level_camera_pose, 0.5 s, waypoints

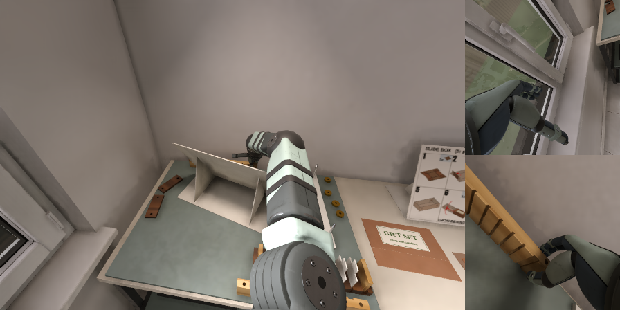R 95 633 731, 0 100 0, 16 0 99, 34, tips 13 16 104, 20 63 105, 5 62 105, -9 34 55. L -462 342 -220, 0 100 -1, 72 -1 -69, 81, tips 13 10 103, 18 -89 104, 3 -89 105, -11 -90 102. Base. Head -61 38. Camera 693, 0 61 79, 100 0 0
R524658433500600500516500599034t500500500i500500500m500500500r500500500 L384585195500600499572499431081t500500500i500500500m500500500r500500500 B500500500 E500500

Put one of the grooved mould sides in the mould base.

R524658433500600500516500599024t500505500i500496500m500495500 L384585195501600499572499431081
